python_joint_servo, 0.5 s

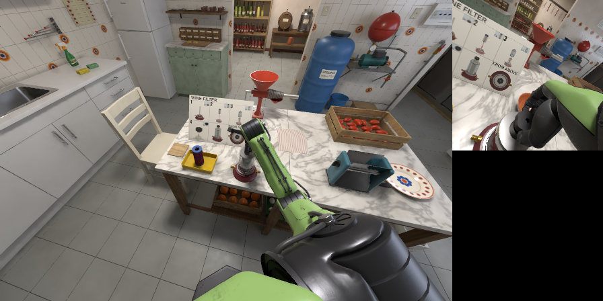R joints 21 26 103 -97 49, 549 -369 1020, 6 4 -100, 63 -78 1, 34, tips 14 21 124, 24 70 126, 6 71 124, -10 41 58. Torso joints 812. Base. Camera 122 -35 1566, 61 -30 -74, -44 -90 0
arm.servo_j([0.371, 0.458, 1.797, -1.691, 0.854])
arm.gripper.move(0.034)
arm.move_thumb(0.014, 0.021, 0.124)
arm.move_index(0.024, 0.070, 0.126)
arm.move_middle(0.006, 0.071, 0.124)
arm.move_ring(-0.010, 0.041, 0.058)
torso.move(0.812)
base.move(0.000, 0.000, 0.000)

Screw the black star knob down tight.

arm.servo_j([0.314, 0.477, 1.845, -1.657, 1.154])
arm.gripper.move(0.038)
arm.move_thumb(0.013, 0.019, 0.124)
arm.move_index(0.024, 0.073, 0.125)
arm.move_middle(0.006, 0.074, 0.124)
arm.move_ring(-0.010, 0.040, 0.058)
